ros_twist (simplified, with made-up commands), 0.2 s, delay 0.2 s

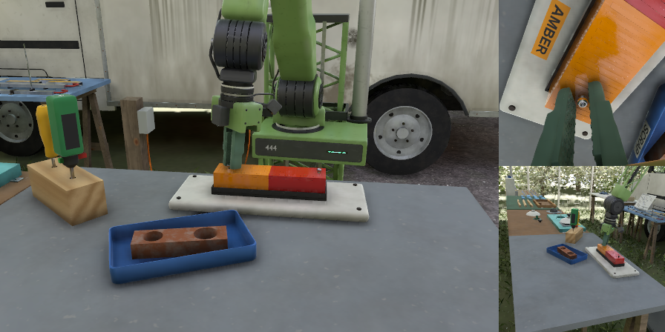R 683 -49 65, 8 -7 -99, 66 75 0, 15. Base. Camera 1478 186 383, -91 -23 -35, -24 97 -1

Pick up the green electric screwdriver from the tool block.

twist: {linear: {x: 0.001, y: 0.000, z: 0.075}, angular: {x: 0.00, y: 0.00, z: 0.00}}
gripper: {position: 0.015}
cmd_vel: {linear: {x: 0.000, y: 0.000}, angular: {z: 0.00}}
